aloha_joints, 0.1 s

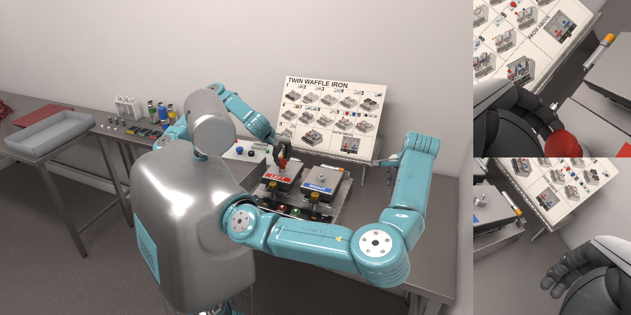R joints 138 71 -108 97 113 -71 -13, 493 -343 292, 0 0 -100, 77 64 0, 34, tips 15 22 125, 23 71 126, 6 71 125. L joints 116 27 -91 126 71 -97 109, 437 72 202, 1 -3 -100, -98 -20 0, 28, tips 15 -25 124, 24 -68 125, 7 -69 125. Torso joints 284. Base. Camera -252 -741 909, 43 72 -54, 82 -56 -9
[2.019, 0.469, -1.594, 2.191, 1.235, -1.700, 1.902, 0.29, 0.015, -0.025, 0.124, 0.024, -0.068, 0.125, 0.007, -0.069, 0.125, 2.406, 1.232, -1.888, 1.695, 1.980, -1.244, -0.233, 0.36, 0.015, 0.022, 0.125, 0.023, 0.071, 0.126, 0.006, 0.071, 0.125, 0.284, 0.000, 0.000, 0.000]

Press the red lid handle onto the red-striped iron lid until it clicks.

[2.018, 0.469, -1.594, 2.192, 1.235, -1.700, 1.902, 0.15, 0.015, -0.028, 0.123, 0.024, -0.067, 0.125, 0.007, -0.068, 0.124, 2.405, 1.232, -1.889, 1.695, 1.980, -1.243, -0.233, 0.36, 0.016, 0.022, 0.125, 0.023, 0.071, 0.126, 0.006, 0.071, 0.125, 0.284, 0.000, 0.000, 0.000]
